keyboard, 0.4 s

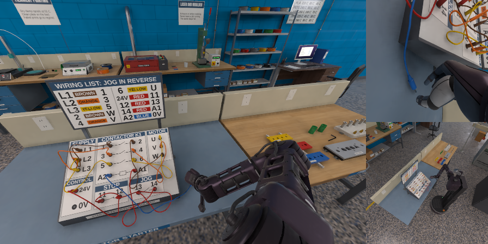R 56 624 389, 30 80 53, -87 0 50, 15, tips 12 20 104, 13 58 105, 6 37 63, -9 34 55, -18 33 50. Base. Head -43 35. Camera 669, 0 58 82, 100 0 0

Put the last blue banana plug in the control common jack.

> a7 f13 w2 i2 e1 j1 x8 thumb 0 5 0 index 1 -3 0
